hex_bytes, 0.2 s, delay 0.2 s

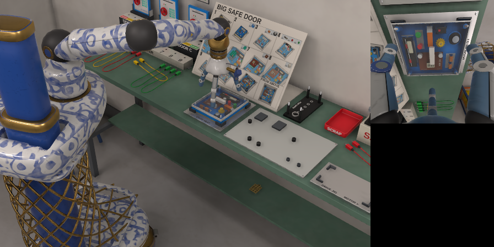R 101 989 1467, 0 100 -1, -96 0 -26, 142, tips 0 -82 147, 70 41 147, -71 41 147. Base. Camera 1061, -1 61 79, 100 2 0

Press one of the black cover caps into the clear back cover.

8008008008008008000008008008008008008008008008007DF7A17F4
